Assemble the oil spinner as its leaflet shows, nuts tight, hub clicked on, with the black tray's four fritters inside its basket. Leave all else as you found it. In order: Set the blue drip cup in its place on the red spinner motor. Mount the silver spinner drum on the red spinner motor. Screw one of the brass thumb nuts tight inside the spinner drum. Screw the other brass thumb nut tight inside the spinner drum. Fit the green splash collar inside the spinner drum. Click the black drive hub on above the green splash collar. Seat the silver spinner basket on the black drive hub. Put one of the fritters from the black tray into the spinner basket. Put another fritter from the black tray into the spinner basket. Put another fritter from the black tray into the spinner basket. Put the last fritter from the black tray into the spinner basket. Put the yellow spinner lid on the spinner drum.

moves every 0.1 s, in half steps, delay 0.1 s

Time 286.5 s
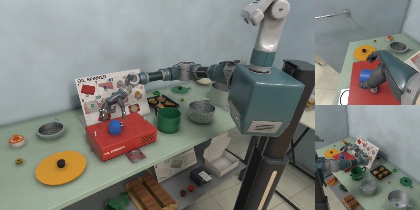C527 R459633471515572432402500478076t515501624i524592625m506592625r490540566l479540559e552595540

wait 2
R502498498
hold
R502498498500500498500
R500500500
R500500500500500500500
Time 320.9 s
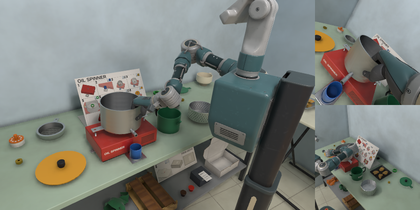C527 R486627465471594519421465550000t516537624i521553625m504551626r488554621l472566610e550559513

Rm500496498l500498499
R500498496502500502500
R500500496502502500500
R500500496
R502500496i499494498l500501500
R502502496
R502506496
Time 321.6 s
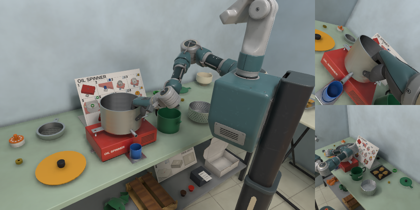C527 R486628465472594519421466551000t516537624i521553625m504551626r488554621l472565609e549560513

R500506498
R498506500
R498506500e500500502
R498508500e498498500
R500506498
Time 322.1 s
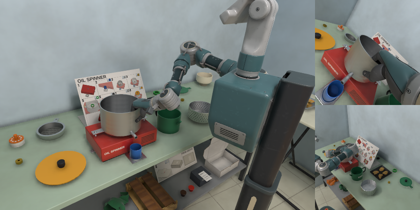C527 R485630465472594519421466551000t516537624i520553625m504551626r488554621l472566609e549561513

R500508496
R500508496
R500508496
R500506498
R502508498
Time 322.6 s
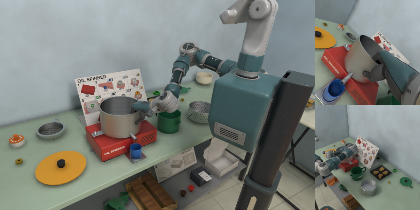C527 R485633465472594519421466551000t516537624i520553625m504551626r488554621l472566609e548563512

R502508498
R502508496e502522506
R500496496e500498502
hold
hold
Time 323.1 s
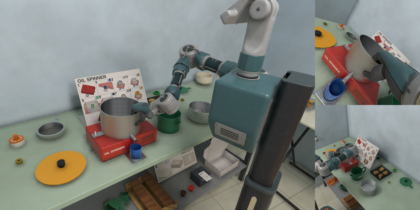C527 R485635466472594519421466551000t515537624i520553625m504551626r488554621l472566609e548565513

hold
hold
hold
R500500498500500500500t501519493i500496498m500497498r500499500
Rt500507497i500498499m500499499r500499500
Rt500499500i500501500m500501500r500501500
